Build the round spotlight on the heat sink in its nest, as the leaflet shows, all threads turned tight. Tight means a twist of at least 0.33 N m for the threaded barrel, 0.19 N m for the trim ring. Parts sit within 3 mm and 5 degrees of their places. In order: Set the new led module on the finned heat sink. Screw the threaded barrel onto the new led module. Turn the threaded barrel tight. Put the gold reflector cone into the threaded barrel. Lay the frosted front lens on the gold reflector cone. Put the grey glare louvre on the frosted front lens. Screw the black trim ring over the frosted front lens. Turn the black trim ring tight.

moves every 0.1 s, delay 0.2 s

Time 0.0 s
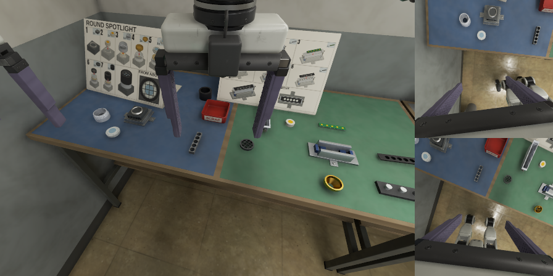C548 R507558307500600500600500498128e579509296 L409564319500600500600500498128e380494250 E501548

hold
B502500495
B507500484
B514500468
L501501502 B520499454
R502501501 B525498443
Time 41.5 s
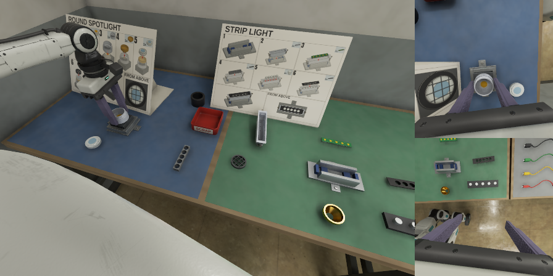C550 R628563244500600500588500453128e627528177 L423613370500600500456500410056e387540305 E528550

L499500500500551501500
L499500500500552501500
L499500500500552500500
L499500500500549500500
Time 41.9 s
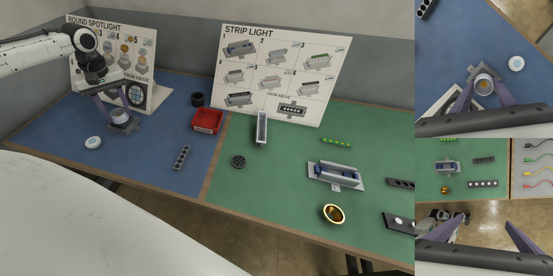C550 R628563244500600500588500453128e627528176 L423613370500600500405500468056e387540305 E528550

L499500500500540500500
L500500500500529500500e499496500
L500500500500515500500
L500500500500505500500
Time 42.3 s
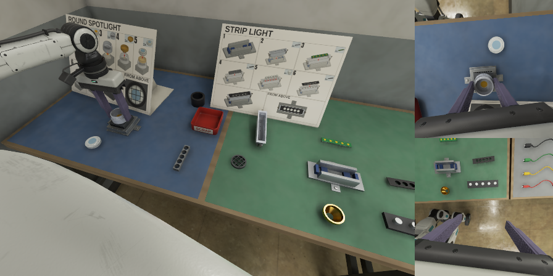C550 R628563244500600500588500453128e627528176 L423614370500600500406500534056e387540305 E528550

hold
hold
L499500500500500500514
hold
hold
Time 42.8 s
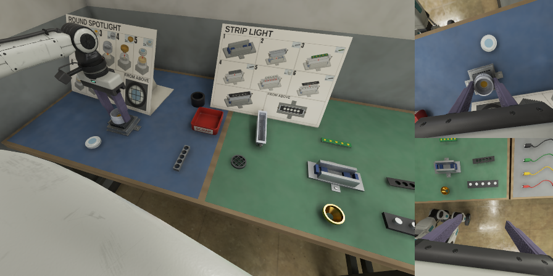C550 R628563244500600500588500453128e627528176 L423614370500600500409500542056e387539305 E528550

hold
hold
hold
L501500500500494500500
L501500500500483500500
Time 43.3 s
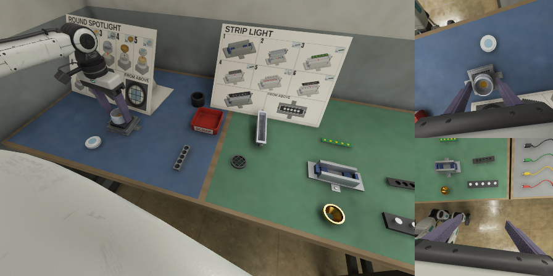C550 R628563244500600500588500453128e627528176 L423614370500600500409500542070e387539305 E528550

L500500500500470500500
L500500500500457500500
L500500501500449500500
L500500500500447500500
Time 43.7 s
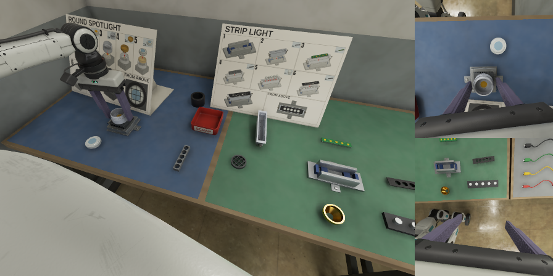C550 R628563244500600500588500453128e627528176 L423614370500600500400500499070e387540305 E528550

L500500500500447500500
L500500500500447500500
L500500500500447500500
L500500500500447500500
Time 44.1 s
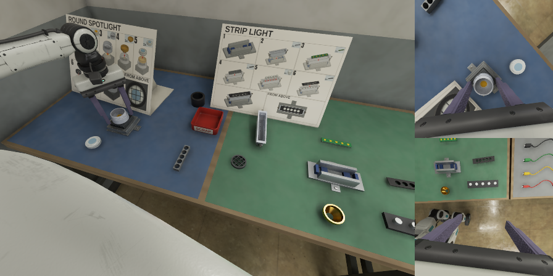C550 R628563244500600500588500453128e627528176 L423614371500600500433501426070e387540305 E528550

L500500500500447500500
L500500500499448500500
L501500500499448500500
L501500500500447500500
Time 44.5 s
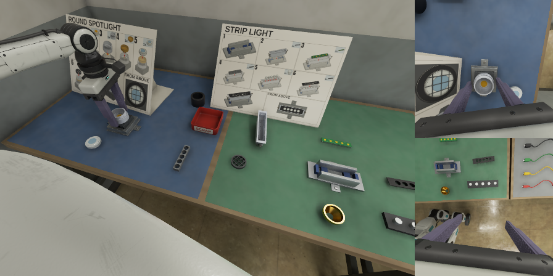C550 R628563244500600500588500453128e627528177 L423614371500600500508500400070e387540305 E528550

L500500500500447500500e499496500
L499500500500447500500
L500499500500453500500
L500500499500464500500
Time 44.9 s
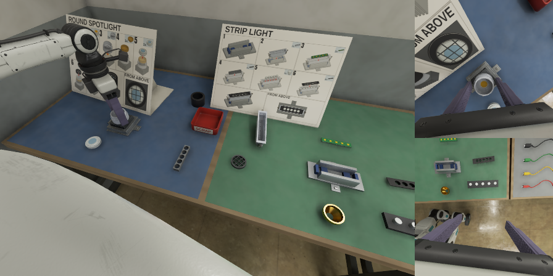C550 R628563244500600500588500453128e627528176 L423614371500600500578500438070e387540305 E528550

L500500500500478500500
L500500500500491500500
hold
hold
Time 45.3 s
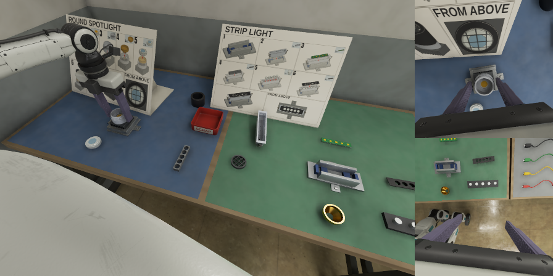C550 R628563244500600500588500453128e627528176 L423614371500600500596500471070e387540305 E528550

L500500500500500500477
hold
hold
hold
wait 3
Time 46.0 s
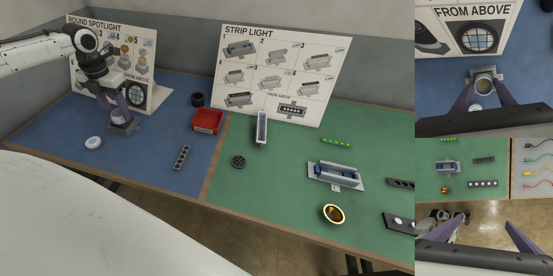C550 R628563244500600500588500453128e627528176 L423614371500600500596500471057e387540305 E528550

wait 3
L500500500500512500500
L500500500500525500500
L500500500500538500500
L499500500500548500500
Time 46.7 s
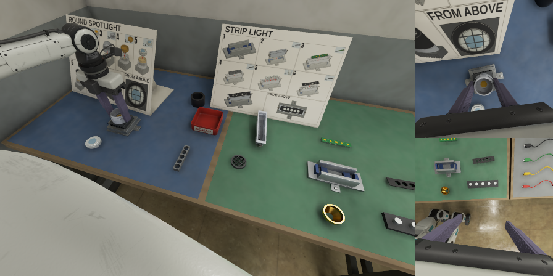C550 R628563244500600500588500453128e627528176 L423614371500600500588500453057e387540305 E528550

L499500500500553500500
L500500500500554500500
L500500500500553501500
L500500500500553501500
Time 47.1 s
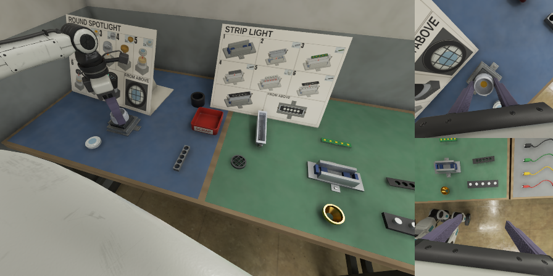C550 R628563244500600500588500453128e627528176 L423614370500600500530500405057e387540305 E528550

L499500500500554500500
L499500500500552500500
L499500500500542500500
L500500500500531501500
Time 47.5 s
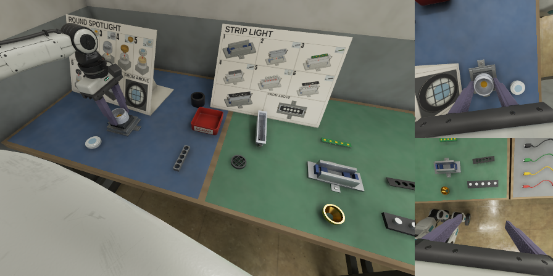C550 R628563244500600500588500453128e627528176 L423614370500600500451500413057e387540305 E528550

L500500500500524501500
L499500500500520500500
L499500500500518500500
L499500500500518500500e500497502
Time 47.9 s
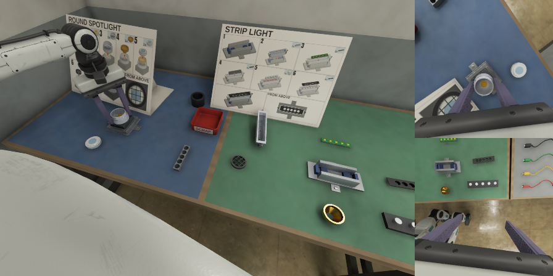C550 R628563244500600500588500453128e627528176 L423614370500600500421500439057e387541305 E528550

L499500500500518501500
L499500500500517501500
L500500499500511500500
hold
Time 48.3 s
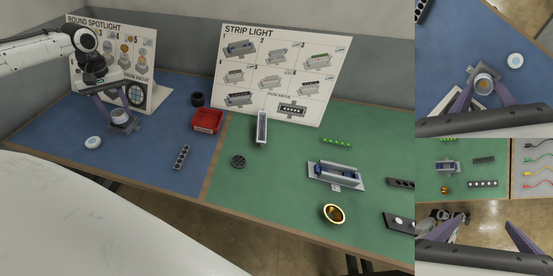C550 R628563244500600500588500453128e627528176 L423613371500600500408500462056e387540305 E528550

hold
L500500499500502500518
hold
hold
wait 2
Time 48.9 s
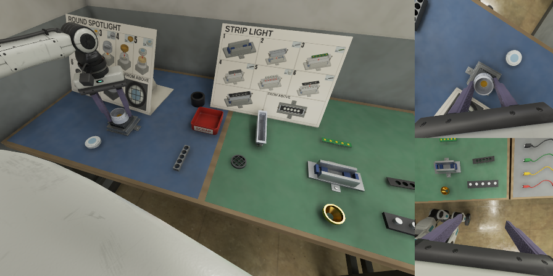C550 R628563244500600500588500453128e627528177 L423613371500600500406500465071e387540305 E528550

hold
hold
L500500500
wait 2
L500491500
L502480499
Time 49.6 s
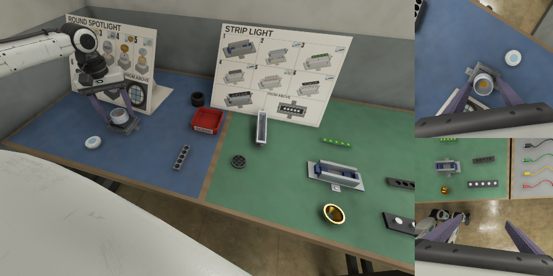C550 R628563244500600500588500453128e627528177 L423614370500600500406500466074e387540305 E528550

L510473495500498500500
L519472490499495500500
L532483483499492499500
L543496478500489499500
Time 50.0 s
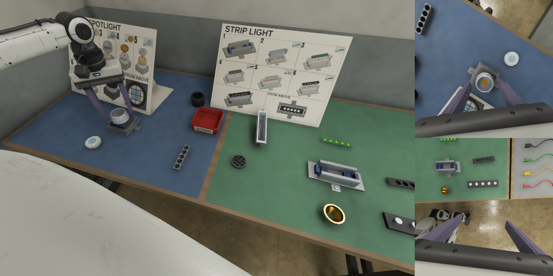C550 R628563244500600500588500453128e627528177 L426604369500600501407500463074e387538305 E528550

L546502476500488499500
L547502476499489499500
L547502476499489499500e513503514
L547502476499489499500
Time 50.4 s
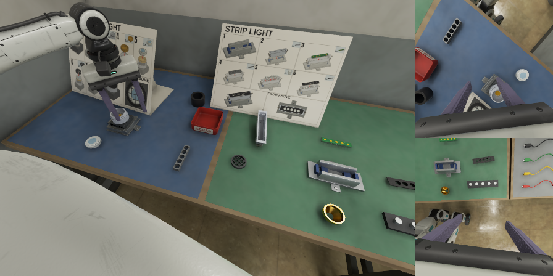C550 R628563244500600500588500453128e627528177 L445602359501600501414502449074e390540308 E528550

L546502476500489498500
L546502476500488498500
L547502476499488499500
L547502476499489499500
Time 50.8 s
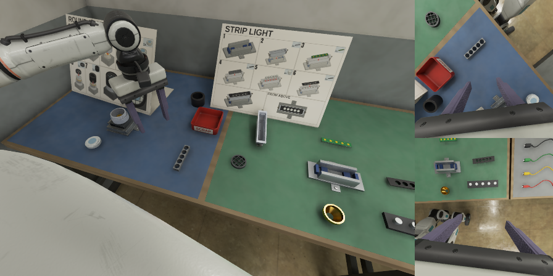C550 R628563244500600500588500453128e627528177 L466603348503600501424503435074e398542316 E528550

L546502476499489499500
L546502476499488498500e534505518
L546501476500488498500
L547501476500489499503
